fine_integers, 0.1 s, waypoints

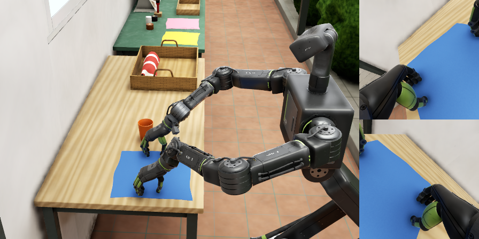R 605 -135 15, 1 -1 -100, 100 3 1, 42, tips 15 18 124, 21 75 125, 4 76 125, -13 77 122, -27 79 109. L 604 98 15, 0 -2 -100, -100 7 0, 43, tips 14 -18 124, 21 -76 126, 4 -76 125, -12 -77 122, -28 -79 109. Base. Camera 476 1349 1061, 1 -86 -51, -100 -2 1
60489,-13469,1461,21845,22443,29,4248,1530,1764,12385,2074,7469,12518,398,7555,12518,-1283,7696,12160,-2724,7896,10934,60427,9843,1510,21384,-22910,215,4344,1448,-1790,12435,2101,-7635,12559,379,-7634,12526,-1237,-7680,12184,-2778,-7870,10915,0,0,0

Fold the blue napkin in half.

60400,-13498,990,21730,22505,9,4435,1532,1647,12405,2075,7589,12549,395,7597,12554,-1285,7675,12156,-2730,7877,10936,60355,9901,1058,21499,-22900,241,4341,1503,-1764,12435,2096,-7550,12557,381,-7646,12533,-1234,-7695,12185,-2770,-7798,10912,13,-19,1
